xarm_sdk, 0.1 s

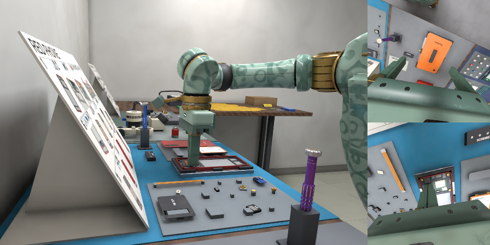R 545 -252 29, 0 0 -100, -15 -99 0, 0. L 535 224 234, 0 0 -100, 0 100 0, 110. Base. Camera 807 268 221, -40 -90 -18, -91 40 5
right.set_servo_cartesian([545.1, -251.6, 29.1, -180.0, 0.0, -8.4])
right.set_gripper_position(2)
left.set_servo_cartesian([535.0, 224.5, 234.0, 180.0, -0.1, -179.9])
left.set_gripper_position(850)
base.move(0.0, 0.0, 0.0)

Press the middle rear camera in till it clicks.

right.set_servo_cartesian([544.2, -251.9, 17.5, -180.0, 0.2, -8.4])
right.set_gripper_position(39)
left.set_servo_cartesian([535.2, 224.3, 234.0, 180.0, -0.1, -179.9])
base.move(0.1, 0.0, 0.0)
